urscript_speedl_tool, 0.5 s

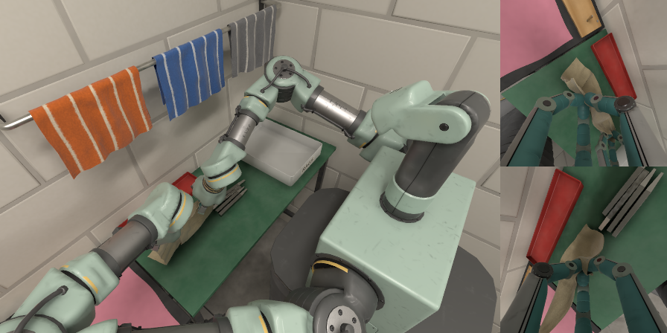R -163 662 497, -35 89 28, 70 45 -56, 1, tips 0 -8 143, 8 4 143, -8 4 143. L -252 618 363, -36 89 29, -69 -46 55, 0, tips 0 9 143, 5 -3 142, -5 -3 141. Base. Camera 1625, -2 72 70, 100 3 0

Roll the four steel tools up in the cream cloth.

speedl(in_tool([0.000, 0.057, 0.016, -0.17, 0.00, 0.00]), a=5) # right
rq_move(206) # right
set_thumb([0.000, 0.000, 0.000]) # right
set_index([0.000, 0.000, 0.000]) # right
set_middle([0.000, 0.000, 0.000]) # right
speedl(in_tool([0.000, -0.068, 0.021, 0.18, 0.00, 0.00]), a=5) # left
rq_move(207) # left
set_thumb([0.000, 0.000, 0.000]) # left
set_index([0.000, 0.000, 0.000]) # left
set_middle([0.000, 0.000, 0.000]) # left
set_base([0.000, 0.000, 0.000])
